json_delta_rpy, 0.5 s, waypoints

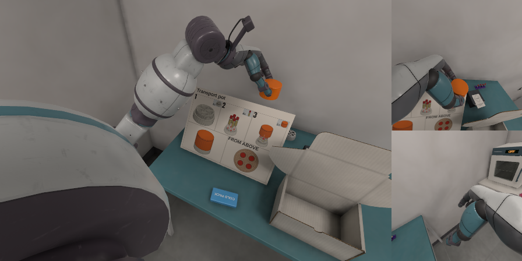R 762 -646 431, 29 57 -77, 88 -47 -1, 68, tips 21 -2 154, 21 118 155, 9 54 93. L 600 331 397, 35 -62 -71, -87 -49 1, 31, tips 21 -22 153, 22 -92 154, 9 -55 79. Base. Head 52 43. Camera 105 65 684, 45 57 -68, 79 -62 0

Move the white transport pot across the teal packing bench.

{"right": {"position": {"x": 0.2, "y": -0.1, "z": -0.4}, "rotation": {"roll": 0.3, "pitch": -0.2, "yaw": -0.3}, "grip": 0.58, "thumb": {"thumb_x": -0.1, "thumb_y": 0.0, "thumb_z": 0.0}, "index": {"index_x": -0.1, "index_y": -0.5, "index_z": 0.0}, "middle": {"middle_x": -0.7, "middle_y": -0.2, "middle_z": 0.2}}, "left": {"position": {"x": 0.5, "y": -0.3, "z": -0.2}, "rotation": {"roll": 0.6, "pitch": 0.1, "yaw": 0.0}, "grip": 0.14, "thumb": {"thumb_x": 2.9, "thumb_y": -34.2, "thumb_z": -9.0}, "index": {"index_x": 5.0, "index_y": 33.2, "index_z": -9.4}, "middle": {"middle_x": 0.0, "middle_y": 0.0, "middle_z": -0.1}}, "base": {"forward": -11.2, "left": -23.8, "turn_left": 2.5}, "head": {"pan": -0.1, "tilt": 0.0}}
